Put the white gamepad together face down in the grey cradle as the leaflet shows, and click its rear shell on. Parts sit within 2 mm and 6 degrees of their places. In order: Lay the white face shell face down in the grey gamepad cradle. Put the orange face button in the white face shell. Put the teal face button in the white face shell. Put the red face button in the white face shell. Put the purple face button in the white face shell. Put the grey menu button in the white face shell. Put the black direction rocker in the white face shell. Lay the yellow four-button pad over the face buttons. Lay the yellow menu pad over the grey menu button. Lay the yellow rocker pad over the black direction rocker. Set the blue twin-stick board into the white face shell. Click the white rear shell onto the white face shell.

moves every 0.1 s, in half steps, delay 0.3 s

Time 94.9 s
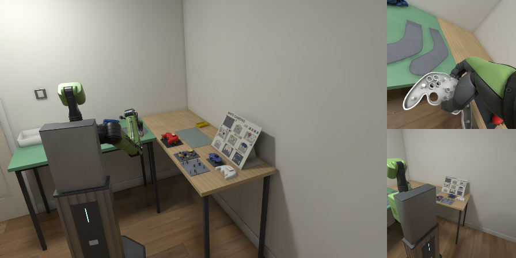C523 R381702721499600499529501596062t515508624i523584625m507586625r490543556e391702645

B500499445
B499499439
R502498499 B499499433
R502498499500502500500 B500499428
B500499424
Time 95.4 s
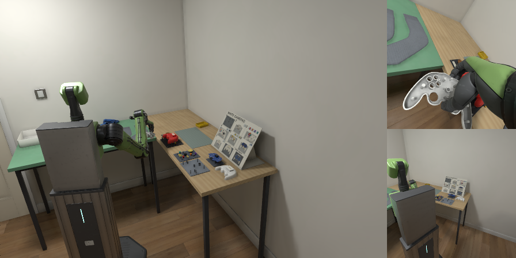C523 R406702713499600499543501590062t515508624i523584625m507586625r490543556e404702637

R500500500500500500500 B499499422
B499499421
B499499420
B499499422
B499499425
